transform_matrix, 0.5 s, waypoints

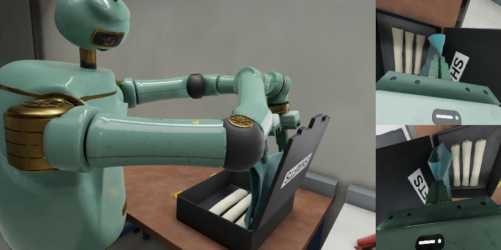R 530 -9 259, 24 -5 -97, -70 69 -20, 5. L 650 112 247, 24 -4 -97, 70 -69 20, 4. Base. Camera 262 -658 509, 9 97 -24, 100 -8 4
right matrix: -0.676 -0.696 0.240 0.530 -0.725 0.688 -0.045 -0.009 -0.134 -0.205 -0.970 0.259; gripper: 0.005
left matrix: 0.676 0.696 0.244 0.650 0.723 -0.690 -0.036 0.112 0.143 0.201 -0.969 0.247; gripper: 0.004
base: 0.000 0.000 0.000

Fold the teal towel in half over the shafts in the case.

right matrix: -0.676 -0.696 0.241 0.530 -0.724 0.688 -0.046 -0.009 -0.134 -0.205 -0.970 0.234; gripper: 0.007
left matrix: 0.676 0.694 0.247 0.650 0.723 -0.690 -0.038 0.112 0.144 0.204 -0.968 0.234; gripper: 0.002
base: 0.000 0.000 -0.001
